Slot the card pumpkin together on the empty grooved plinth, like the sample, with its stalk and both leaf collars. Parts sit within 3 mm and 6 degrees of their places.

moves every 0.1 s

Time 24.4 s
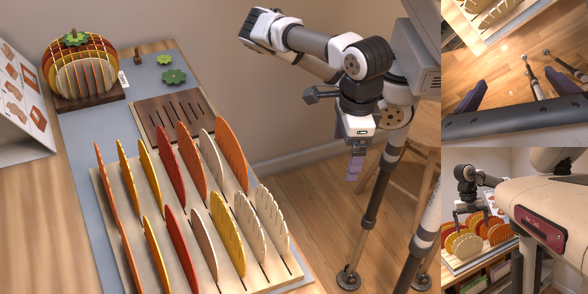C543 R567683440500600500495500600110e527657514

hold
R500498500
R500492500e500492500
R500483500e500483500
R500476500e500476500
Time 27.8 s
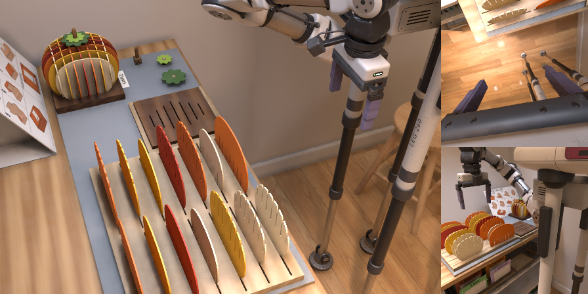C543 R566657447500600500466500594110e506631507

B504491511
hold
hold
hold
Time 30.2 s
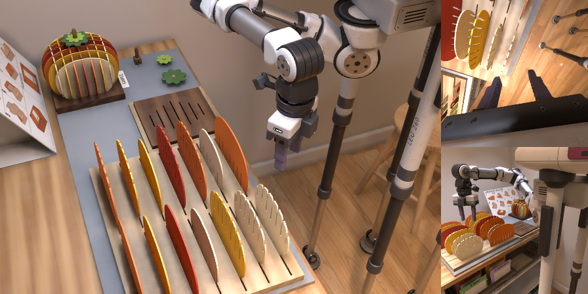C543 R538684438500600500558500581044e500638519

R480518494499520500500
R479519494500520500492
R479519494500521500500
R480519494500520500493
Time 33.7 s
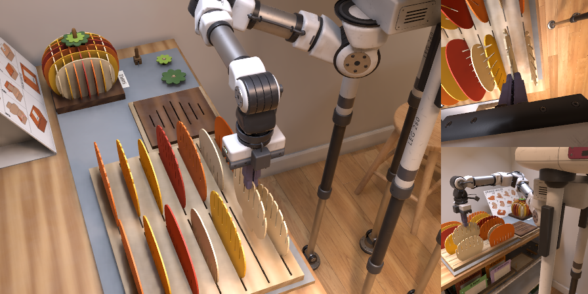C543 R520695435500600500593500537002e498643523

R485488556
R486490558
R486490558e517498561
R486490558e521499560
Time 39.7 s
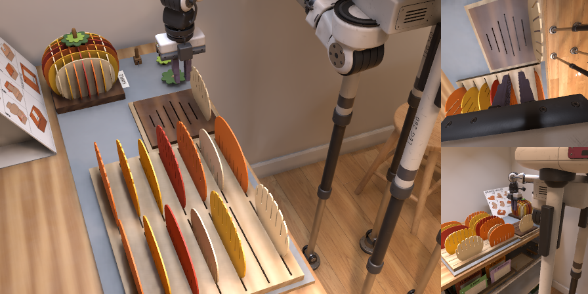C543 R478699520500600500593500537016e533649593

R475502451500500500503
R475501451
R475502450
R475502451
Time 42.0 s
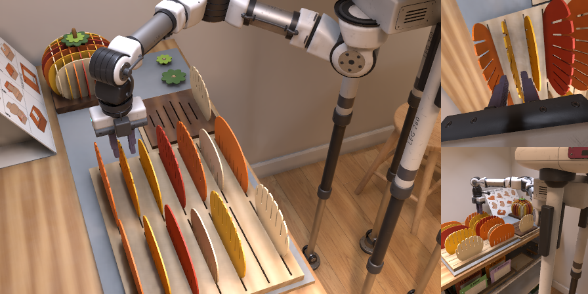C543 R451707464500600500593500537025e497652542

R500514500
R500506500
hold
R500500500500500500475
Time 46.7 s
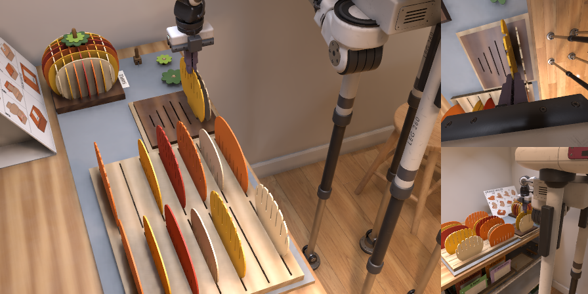C543 R484706542500600500593500537002e550655604

R500507500
hold
hold
hold
R500504500
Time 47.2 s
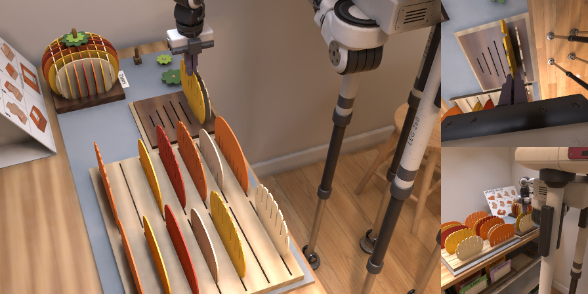C543 R484707542500600500593500537002e550656604

R500509500
R500509500
R500506499
hold
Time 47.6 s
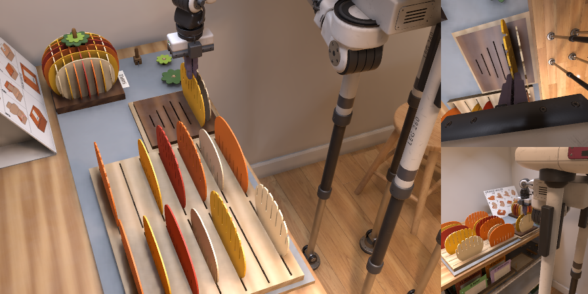C543 R484710542500600500593500537002e550657604

R500501500500500500511
hold
hold
hold
hold
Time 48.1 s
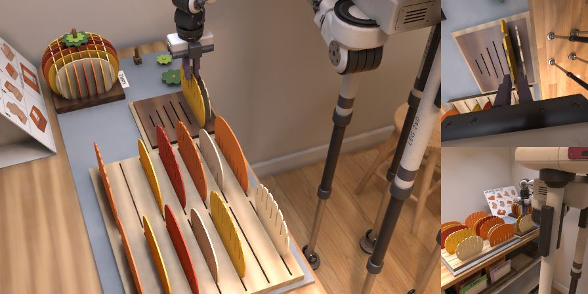C543 R484710542500600500593500537013e550657604

hold
hold
hold
hold
R500487498
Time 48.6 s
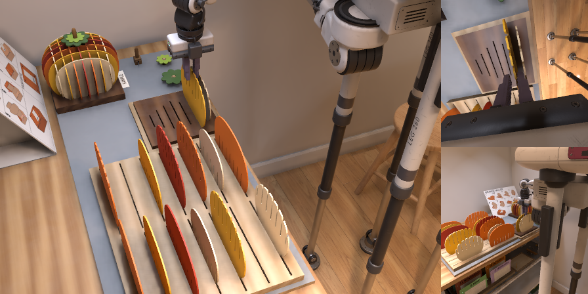C543 R484710542500600500593500537013e550657604

R500473494
R501463480
R501465465500500500504
R501477450
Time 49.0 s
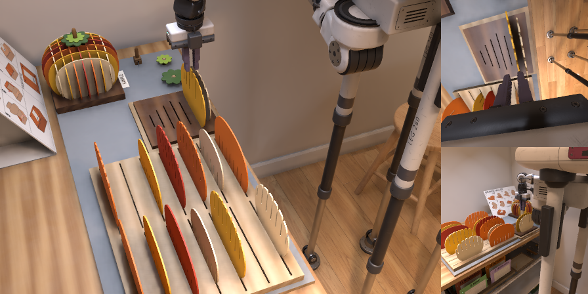C543 R484700537500600500593500537013e546650601

R501491443500500500506
R501500439
R501501438499500500508
R501502438
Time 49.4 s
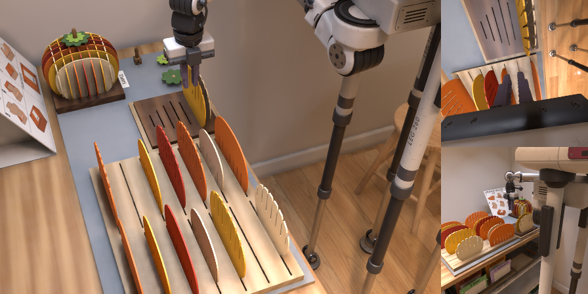C543 R485696511500600500593500537013e531645590

R501502439499500500510
R501504439
R502506442
R502509453
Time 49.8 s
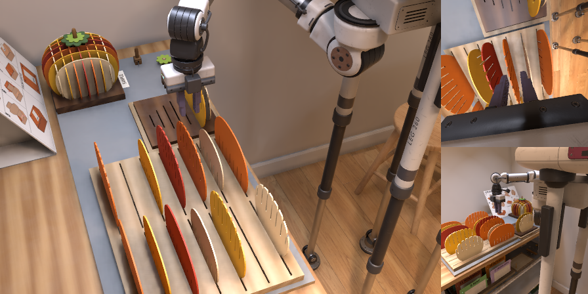C543 R486698487500600500593500537023e516642573

R501511468
R500508484
hold
R500500500
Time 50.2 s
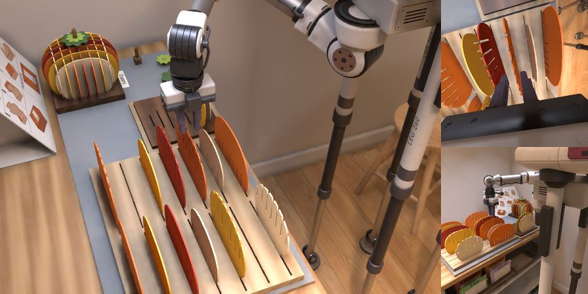C543 R487701479500600500593500537023e511642566

R500500500500499500500
R500500500
hold
R500505500
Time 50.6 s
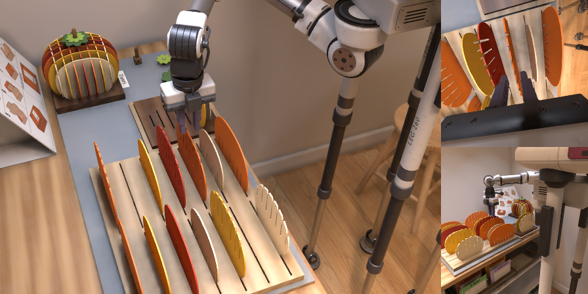C543 R487701479500600500593500538023e511642566

R500514500
R500521500
R500522500
R501517500
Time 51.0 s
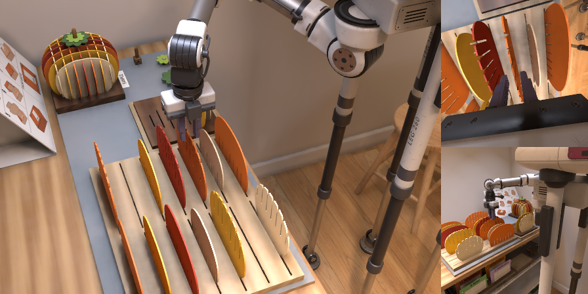C543 R487707479500600500593500538023e510645567

R501509500
hold
hold
R500500500500500500477
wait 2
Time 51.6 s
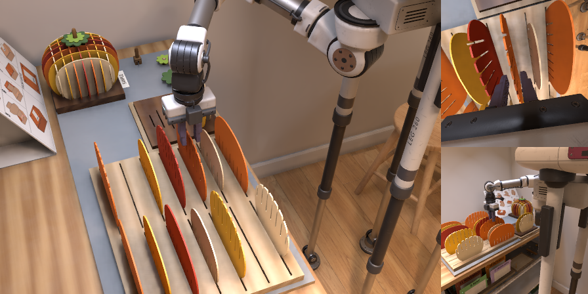C543 R487710479500600500593500538022e510646567

hold
hold
hold
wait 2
R500488500
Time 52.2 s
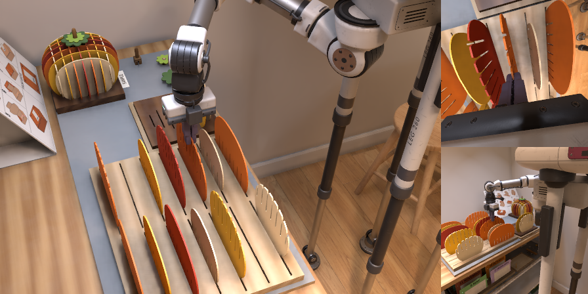C543 R487710479500600500593500538002e510646567

R500476501
R499461502
R499454506e505493503
R497457520e509500513
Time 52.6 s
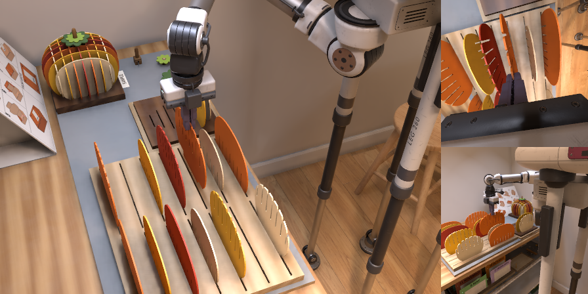C543 R487699479500600500593500538002e512642567

R496469536
R494483548
R494493553
R493499554e532501534
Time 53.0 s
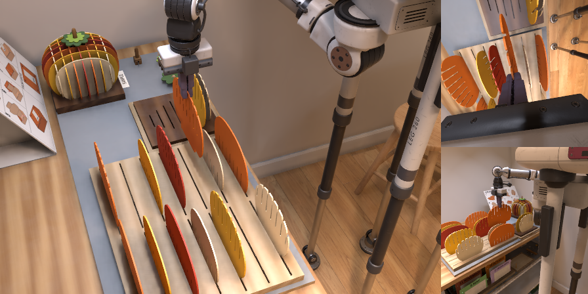C543 R484688496500600499593500538002e520644579

R493499555
R494499555
R494500554
R493505553501501500500
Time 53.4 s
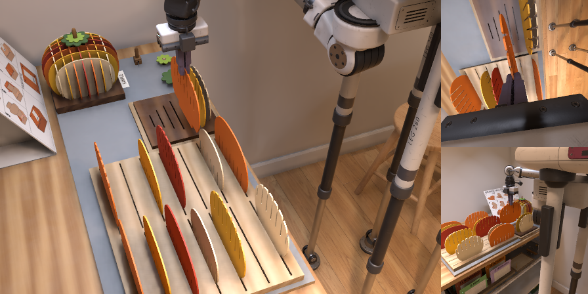C543 R482687515500600499592500538002e532646591

R493510552
R494521547
R495529538
R497531524
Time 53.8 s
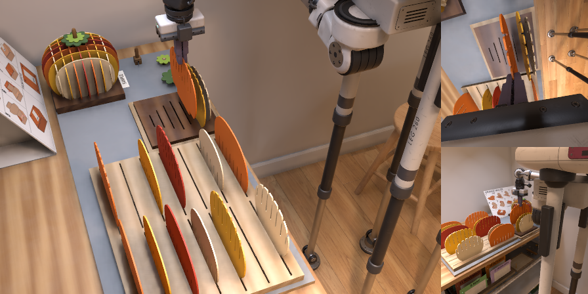C543 R478695536500600500593500537002e542653599

R499525511
R500515503
hold
hold
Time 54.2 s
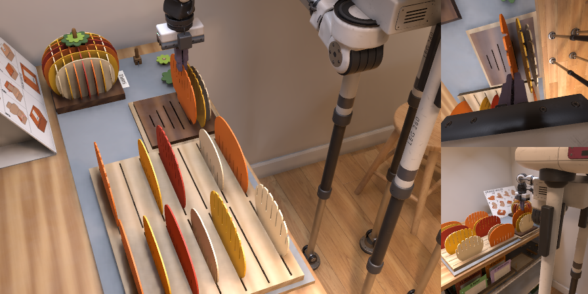C543 R478702539500600500593500537002e543657601

hold
R501503500
R502506500
R502508500
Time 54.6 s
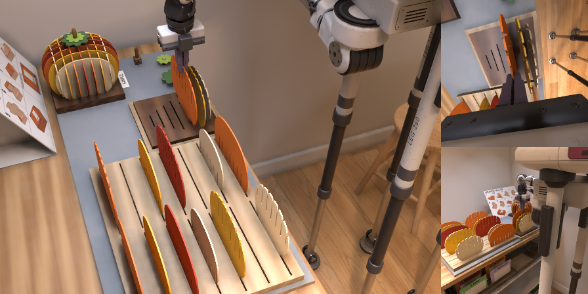C543 R478703539500600500593500537002e544657601

R501508500
R500507500
R500507500
hold
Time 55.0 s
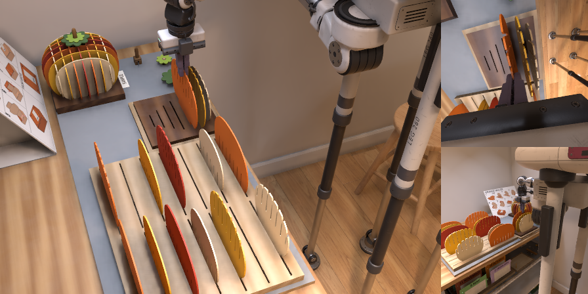C543 R478706539500600500593500537002e544659602

hold
hold
R500505500
R500509500
R500509500
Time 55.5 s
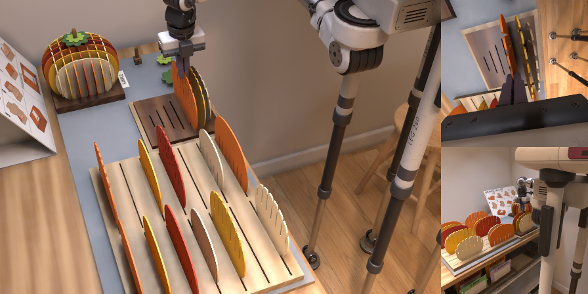C543 R478708539500600500593500537002e544660602

R500505500
R500502500
R500502500500500500511
hold
